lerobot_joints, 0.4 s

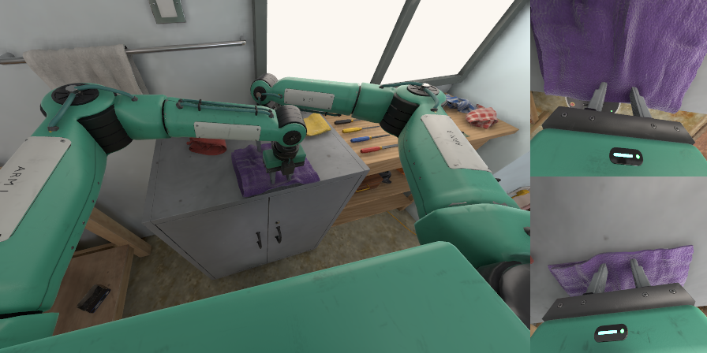R joints 91 29 -93 86 -84 90 53, 634 -129 920, -9 0 -100, 6 -100 -1, 44. L joints 97 -1 -98 95 92 -81 99, 475 -142 921, 8 0 -100, 6 -100 1, 44. Torso joints 579. Base. Head -12 50. Camera 131 -17 1365, 62 -13 -77, -21 -98 0
{"right_j1.pos": 91.4, "right_j2.pos": 28.9, "right_j3.pos": -93.4, "right_j4.pos": 85.7, "right_j5.pos": -84.3, "right_j6.pos": 90.2, "right_j7.pos": 52.9, "right_grip.pos": 40, "left_j1.pos": 97.3, "left_j2.pos": -0.8, "left_j3.pos": -98.5, "left_j4.pos": 95.4, "left_j5.pos": 91.7, "left_j6.pos": -81.2, "left_j7.pos": 99.1, "left_grip.pos": 40, "t1.pos": 579.2, "forward.pos": 0.0, "left.pos": 0.0, "turn_left.pos": 0.0, "pan.pos": -12.0, "tilt.pos": 50.1}

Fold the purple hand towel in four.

{"right_j1.pos": 91.8, "right_j2.pos": 29.0, "right_j3.pos": -93.1, "right_j4.pos": 85.7, "right_j5.pos": -83.8, "right_j6.pos": 90.7, "right_j7.pos": 52.9, "right_grip.pos": 76, "left_j1.pos": 97.8, "left_j2.pos": -0.6, "left_j3.pos": -98.0, "left_j4.pos": 95.6, "left_j5.pos": 92.0, "left_j6.pos": -81.7, "left_j7.pos": 99.1, "left_grip.pos": 76, "t1.pos": 579.0, "forward.pos": 0.1, "left.pos": -0.1, "turn_left.pos": 0.0, "pan.pos": -12.0, "tilt.pos": 50.1}
